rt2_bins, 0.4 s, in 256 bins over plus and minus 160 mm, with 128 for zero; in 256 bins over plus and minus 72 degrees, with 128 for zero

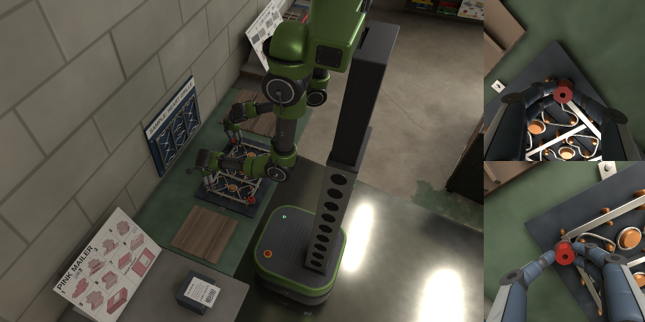R 447 -110 848, -6 2 -100, -93 36 6, 23, tips 0 -21 146, 12 19 147, -12 18 147. L 447 182 848, -4 4 -100, 71 -70 -6, 22, tips 0 19 146, 12 -20 147, -12 -20 147. Base. Camera -174 1029 2211, 29 -58 -76, -91 -42 -4

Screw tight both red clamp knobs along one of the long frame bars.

0 129 128 128 128 128 128 249 128 146 118 128 112 121 128 112 120 128 128 127 128 128 128 249 128 114 120 128 139 122 128 139 122 128 128 128
